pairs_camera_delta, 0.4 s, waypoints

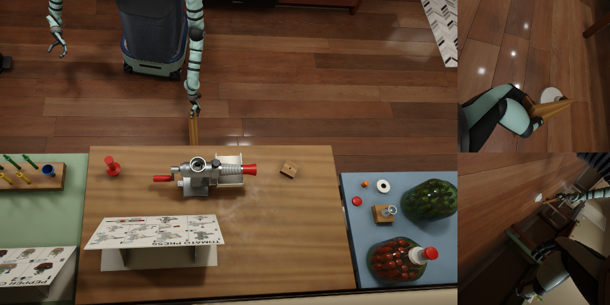R -991 -566 2083, -39 89 -24, 91 41 3, 56, tips 13 5 105, 17 74 105, 4 74 105. L -214 -206 2176, -32 95 -1, -46 -16 -87, 4, tips 11 -30 102, 16 -47 102, 4 -46 98. Base. Camera 2173, 12 -38 -92

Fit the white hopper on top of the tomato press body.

R: position x=+0 y=+0 z=+0 grip=-1 thumb thumb_x=+0 thumb_y=-1 thumb_z=+0 index index_x=+0 index_y=-1 index_z=+0 middle middle_x=+0 middle_y=+0 middle_z=+0 | L: position x=+3 y=+0 z=-18 rotation rx=+0.1 ry=+0.4 rz=-0.1 grip=-4 thumb thumb_x=+3 thumb_y=-32 thumb_z=-20 index index_x=+1 index_y=+12 index_z=-5 middle middle_x=+0 middle_y=+12 middle_z=-7 | base forward=+0 left=+0 turn_left=+0.0
